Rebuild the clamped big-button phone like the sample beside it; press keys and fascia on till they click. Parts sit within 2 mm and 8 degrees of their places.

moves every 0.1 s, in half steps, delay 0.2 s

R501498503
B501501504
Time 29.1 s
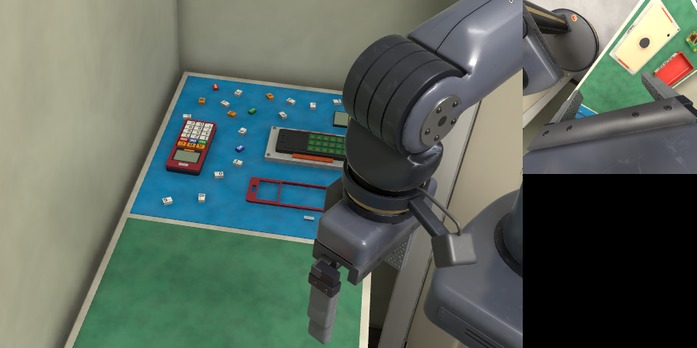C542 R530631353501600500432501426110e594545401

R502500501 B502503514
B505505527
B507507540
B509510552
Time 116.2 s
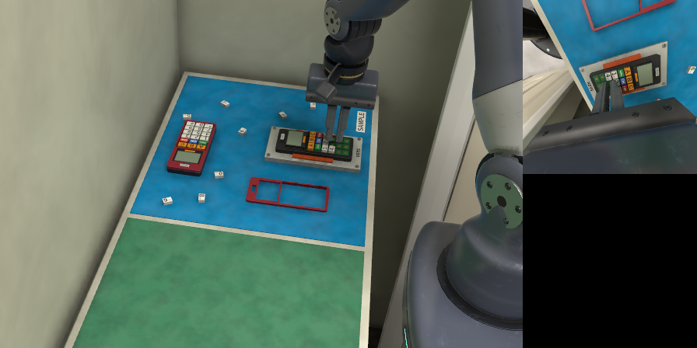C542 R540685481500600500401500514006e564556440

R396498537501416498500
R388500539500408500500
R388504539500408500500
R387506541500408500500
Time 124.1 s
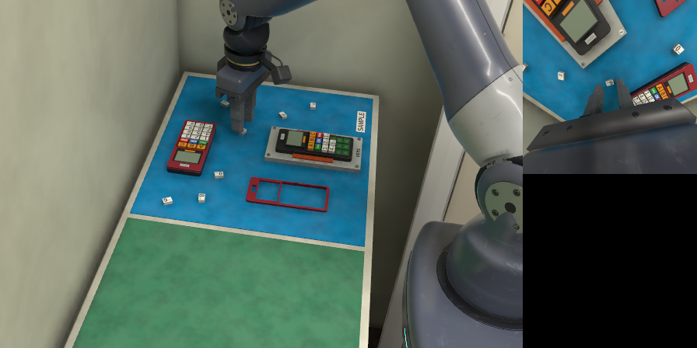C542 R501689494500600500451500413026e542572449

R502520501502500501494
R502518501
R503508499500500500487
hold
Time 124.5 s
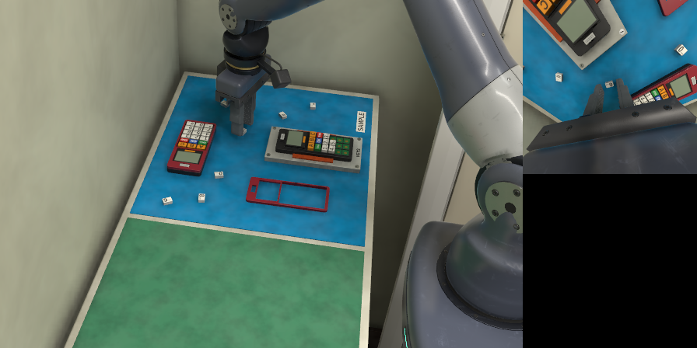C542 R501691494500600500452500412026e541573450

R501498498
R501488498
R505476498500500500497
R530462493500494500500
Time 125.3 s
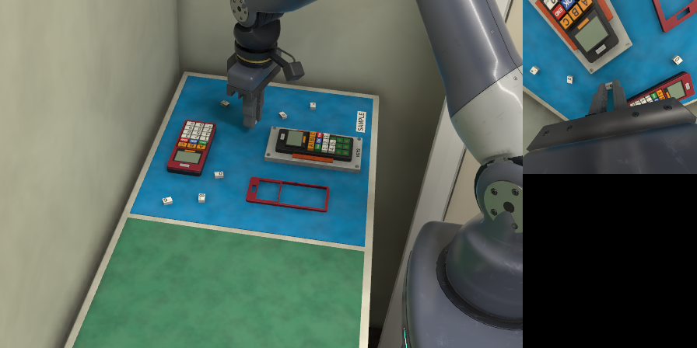C542 R507686493500600500456500410014e547568447

R611498476501472498500
R596514479501476498500
R573524485500482500500
R540518491498490499500
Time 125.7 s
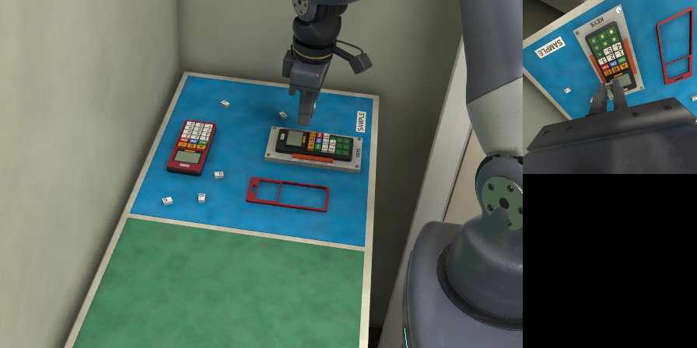C542 R528681488500600500473500404014e560558442

R513506496
R501500498501500498500
hold
hold
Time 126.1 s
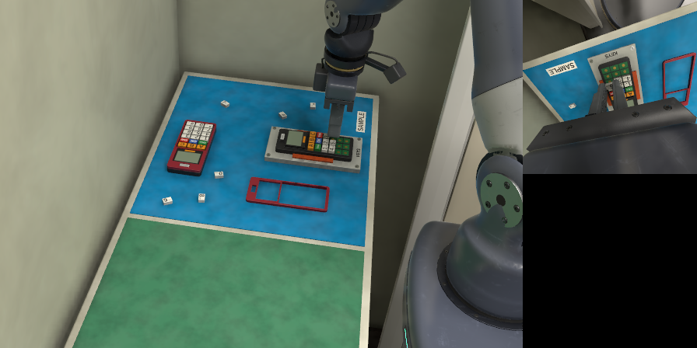C542 R541685486500600500484500401014e564557443

R500508500
R500514500500498500500
R500514500
R500508500500500500505
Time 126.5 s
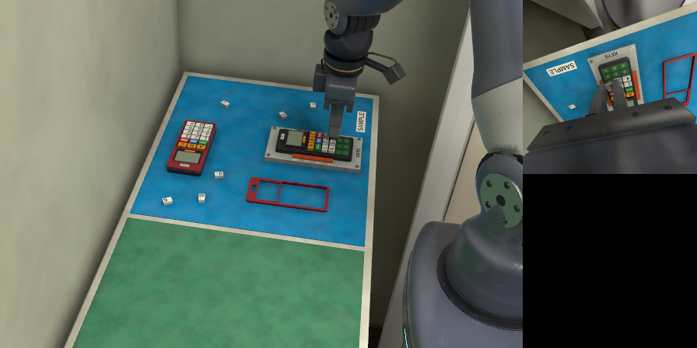C542 R541685486500600500484500401014e564557443

hold
hold
hold
hold
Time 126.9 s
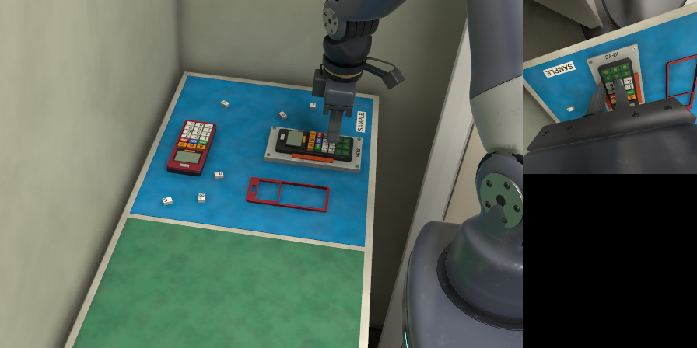C542 R541687486500600500485500401019e563558444

R502494501
R501488503
R503494513
R505504521
R503518515
R500522504
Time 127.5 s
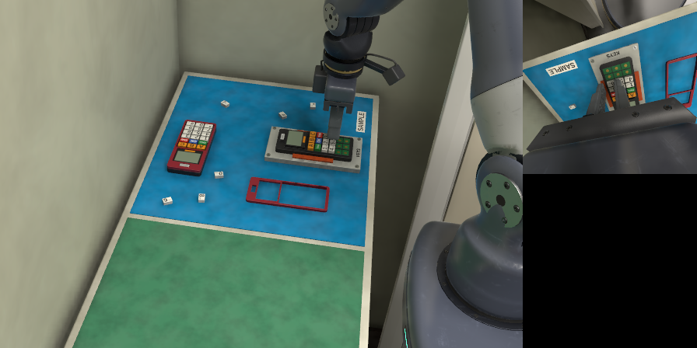C542 R541686487500600500485500401019e564558444

R501520498
hold
hold
R500502500
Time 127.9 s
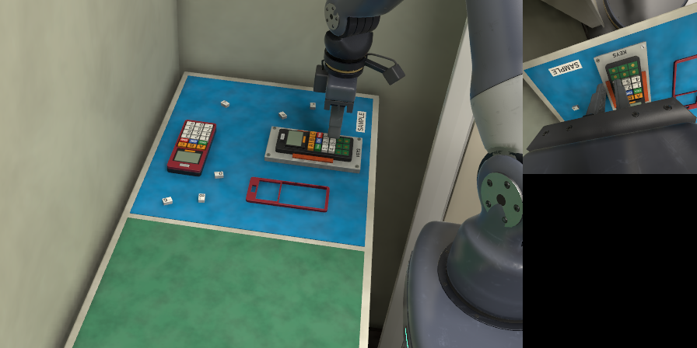C542 R541688489500600500485500401019e563559446

R497486501501504498508
R482480509501522498500
R462484517502546501500
R443492529502570501500
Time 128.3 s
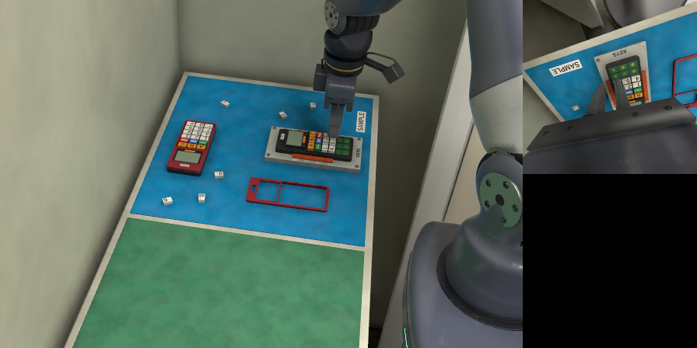C542 R541687489500600500484500401019e564559446

R433496535500584500500
R429498538499590502500
R427500537501594503500
R427502537502594501500
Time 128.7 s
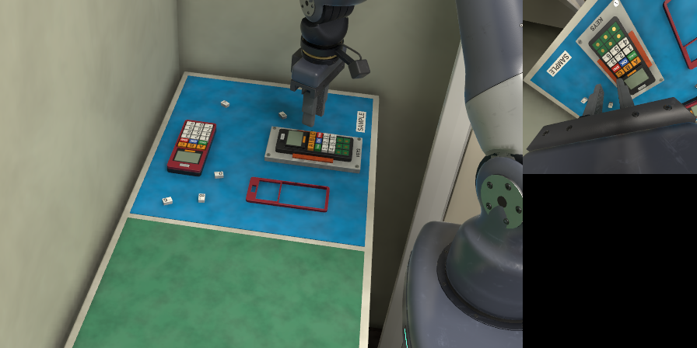C542 R530685495501600500441501419027e559562447

R429504538500592500500
R429506538499592502500
R429508538501592503500
R430510536501592503500
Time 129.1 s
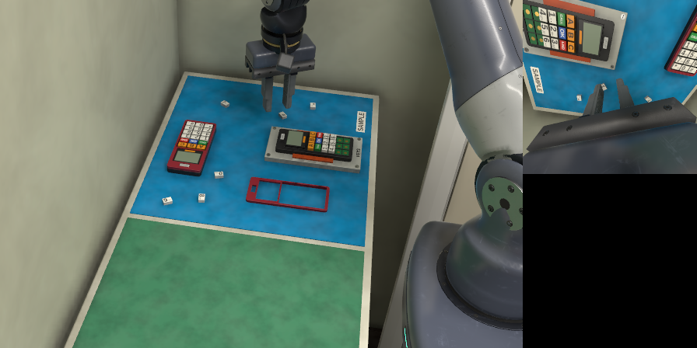C542 R514685503501600500403501476027e550570452

R431512534502590501500
R440514530502578501500
R454514524501560503500
R478508513499534502500
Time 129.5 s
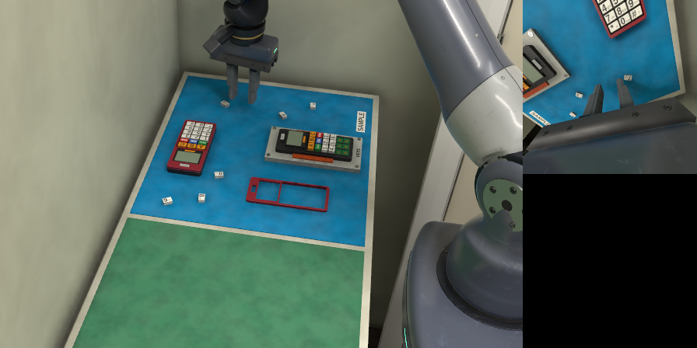C542 R501687510500600500406500535027e542580457

R494500504500512500500
hold
hold
hold
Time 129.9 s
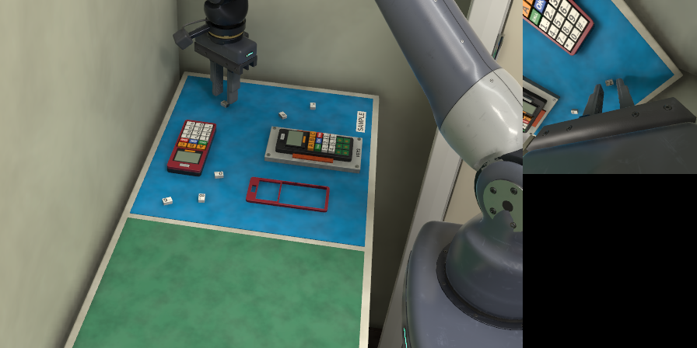C542 R492690515501600500425501566027e538586459

hold
hold
R504498497
hold
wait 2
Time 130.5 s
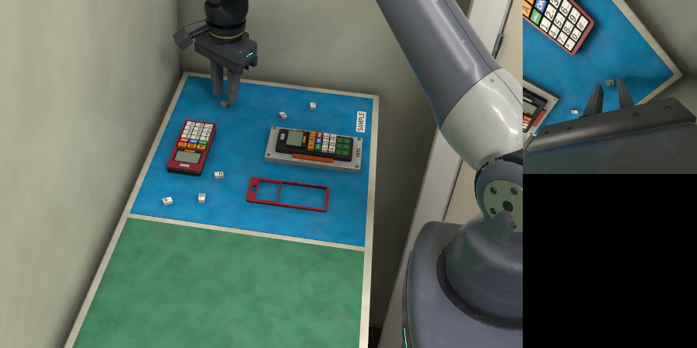C542 R493689515500600500425500566027e538586459

R501510498
R501520498500500500494
R501518498
R500508500500500500485
hold
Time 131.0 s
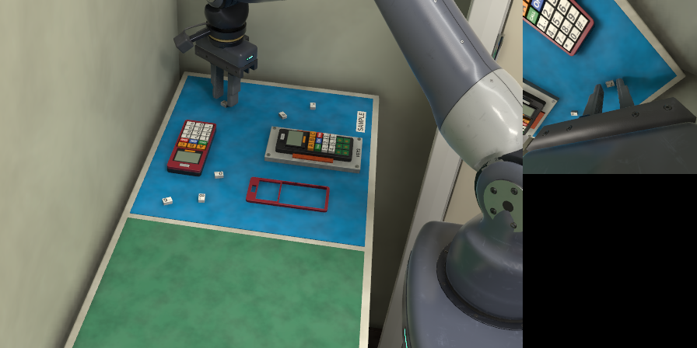C542 R493692514500600500425500566027e538587459

R503498499
R503488499501500503497
R505478496501496503500
R520472483500478500500
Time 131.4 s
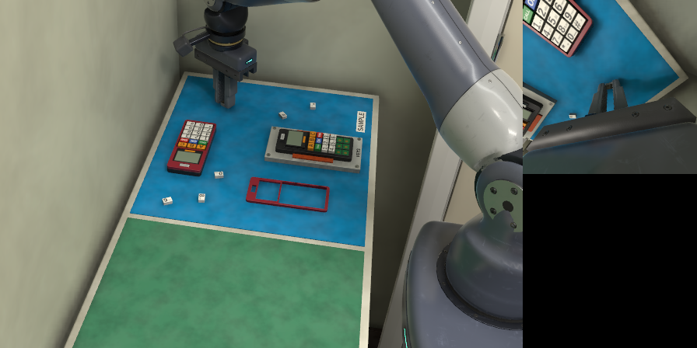C542 R492693515501600500425500566014e537588460

R538472470501454498500
R558474457500432500500
R572476447500416500500
R576480442501408498500
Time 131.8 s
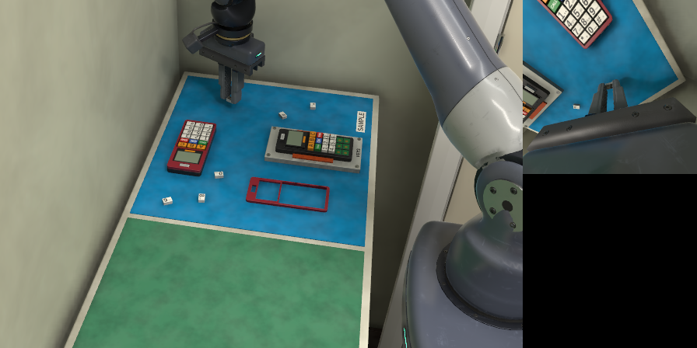C542 R496688511500600501415500552014e541581457

R575482441501406498500
R574488443499410497500
R576490444499408497500
R576494444498406499500
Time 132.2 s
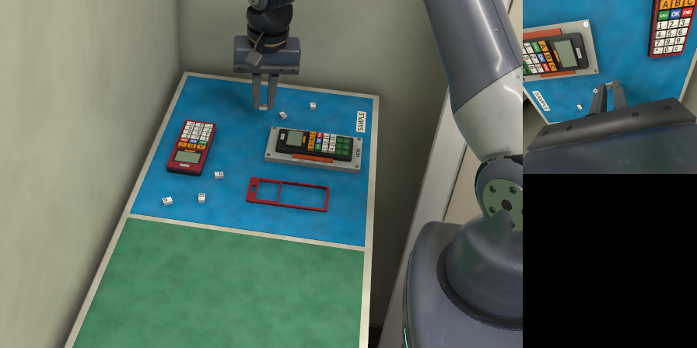C542 R512684500500600501401500489014e550568449

R576498444498408499500
R576502442501408498500
R571504444501410498500
R562508453501422498500
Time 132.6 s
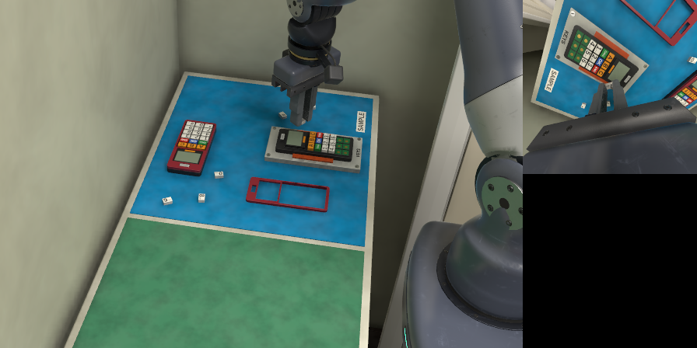C542 R528682488500600500430500429014e559559443

R548512464498440499500
R526510480498466499500
R510504494
hold
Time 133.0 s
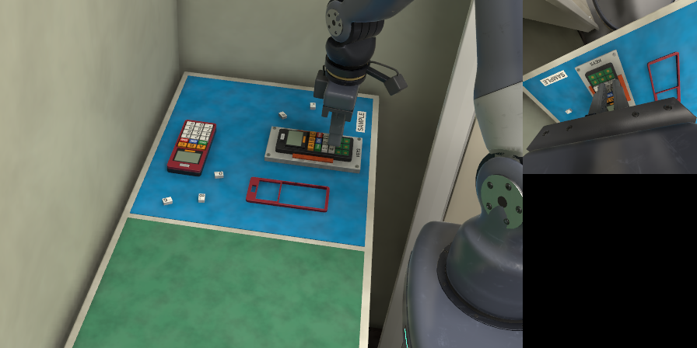C542 R542684478500600500479500402014e565554438

R500498500500500500500
hold
hold
hold
hold
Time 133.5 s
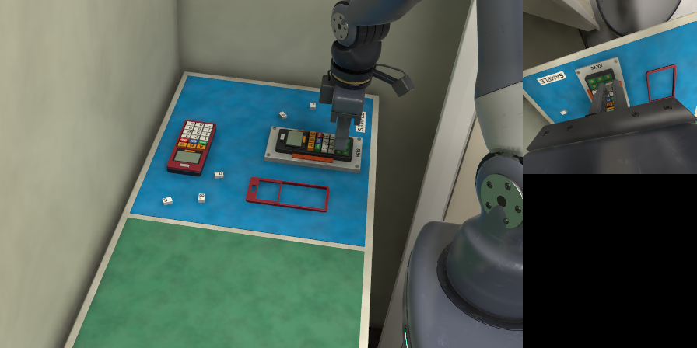C542 R543685477500600500484500401014e565554438

R500500500
hold
R500500500
hold
R500500500
hold
R500504500
R498512499
R498514499
R500510500
R500504500500502500505
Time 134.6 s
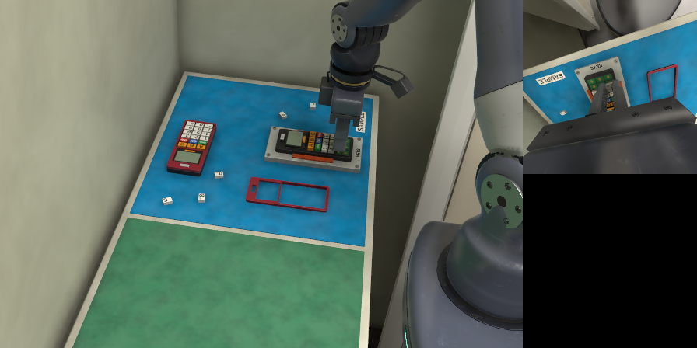C542 R542685477500600500484500401014e565555439

R500502500
R501500498500500500500
hold
R502496501
